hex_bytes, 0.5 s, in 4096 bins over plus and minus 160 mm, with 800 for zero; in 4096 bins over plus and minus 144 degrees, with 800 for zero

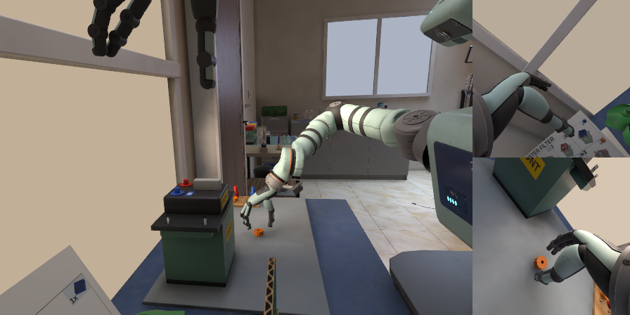R 51 367 761, 0 100 0, -100 0 -2, 47, tips 12 8 105, 20 68 106, 5 68 105. L -71 -32 276, -34 94 5, 93 34 -14, 81, tips 13 10 103, 18 -89 104, 3 -90 105. Base. Camera 413, -1 22 98, 100 4 0

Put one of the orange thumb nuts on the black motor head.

7FE8018F18008008009388068217FA8007D77FA7FF7DC7FB800800800800800800000800800800800800800800800800800800800
